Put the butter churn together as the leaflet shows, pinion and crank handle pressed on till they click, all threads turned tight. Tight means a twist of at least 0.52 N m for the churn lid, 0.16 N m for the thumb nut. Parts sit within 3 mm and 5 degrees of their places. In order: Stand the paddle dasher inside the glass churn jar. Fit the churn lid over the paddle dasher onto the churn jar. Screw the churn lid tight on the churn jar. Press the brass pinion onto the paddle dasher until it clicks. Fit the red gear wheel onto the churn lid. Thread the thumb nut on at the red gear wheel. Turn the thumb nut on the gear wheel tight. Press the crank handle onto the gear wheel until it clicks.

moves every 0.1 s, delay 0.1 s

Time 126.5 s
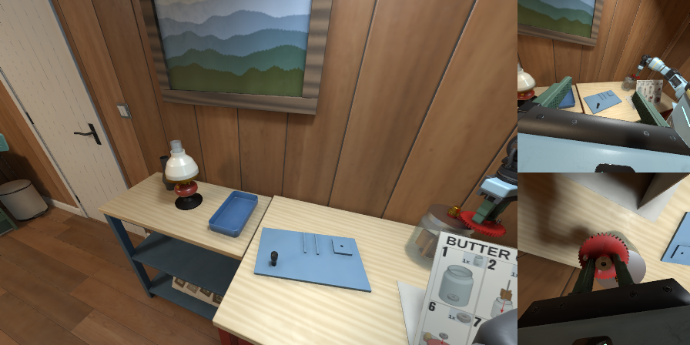C531 R659598350500600500403500475034e638551276 L432522295572514568569498427110e363576223

R500491500500459500500
R500498500500449500500
R500500500500445500500
R500500500500444500500
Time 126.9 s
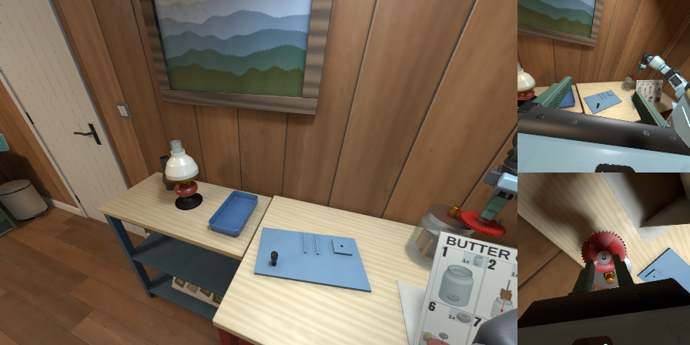C531 R659593350500600500431500427034e638551277 L432522295572514568569498427110e363576223

R500501500500444500500
R500500500501445500500
R500500500501445500500
R501500500500445500500
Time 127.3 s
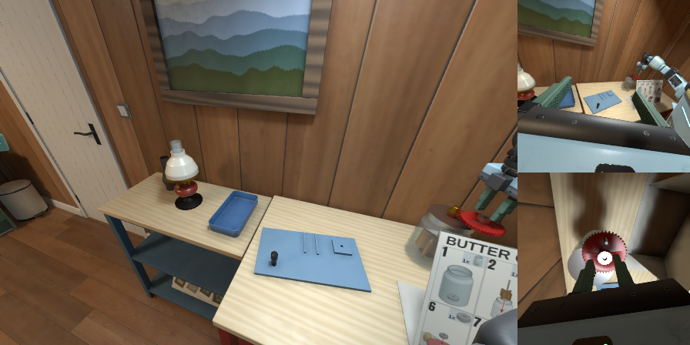C531 R659593350500600500508500400034e638551277 L432522295572514568569498427110e363576223

R500500500500445500500
R500500500500445500500
R500500500501445500500
R500500500501444500500
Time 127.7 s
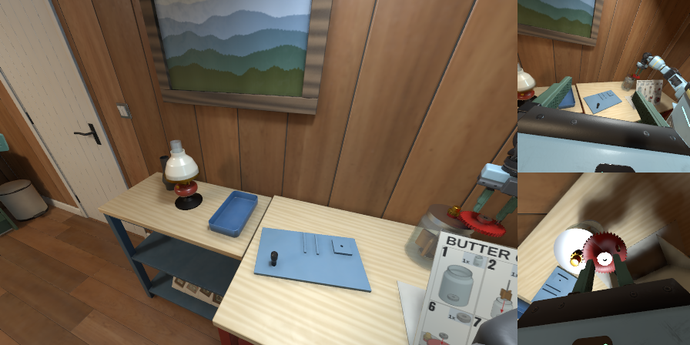C531 R659593350500600499578500438034e638551277 L432522295572514568569498427110e363576223

R500500500501445499500
R500500500500444499500
R500500500500445500500
R500500500500445500500e501495500
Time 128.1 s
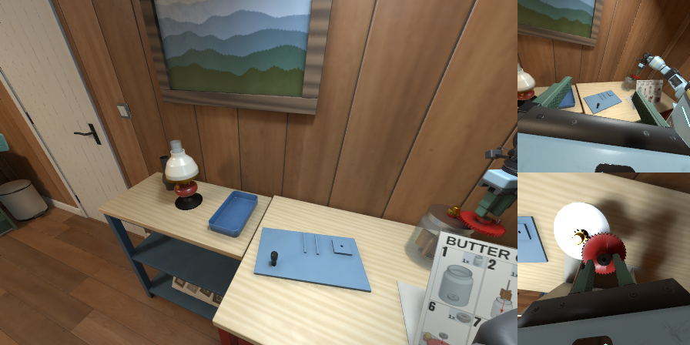C531 R659593350500600500600500506034e638551277 L432522295572514568569498427110e363576223

R500500500500444500500
R500499500501444500500
R500501500500445500500
R500501500500445500500
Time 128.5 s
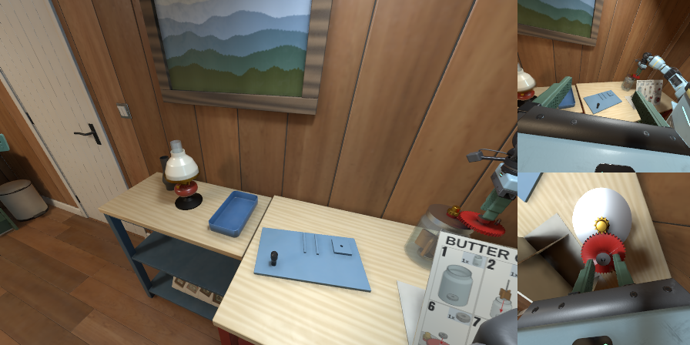C531 R659593350500600500554500584034e638550277 L432522295572514568569498427110e363576223

R500500500500445500500
R500505500500457500500
R500516500500479500500
R500518500
